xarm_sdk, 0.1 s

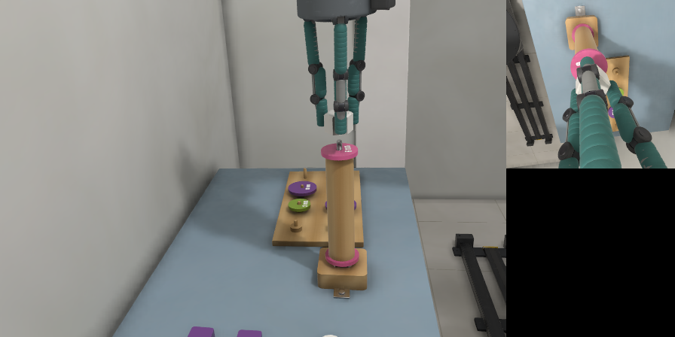R 569 91 263, 1 0 -100, 77 63 0, 33. Base. Camera 529 752 476, 23 -89 -39, -97 -21 -9
arm.set_servo_cartesian([569.2, 90.9, 262.8, 179.8, 0.3, 129.3])
arm.set_gripper_position(220)
base.move(0.0, 0.0, 0.0)

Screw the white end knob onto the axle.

arm.set_servo_cartesian([568.9, 91.3, 252.5, 179.5, 0.3, 129.4])
arm.set_gripper_position(158)
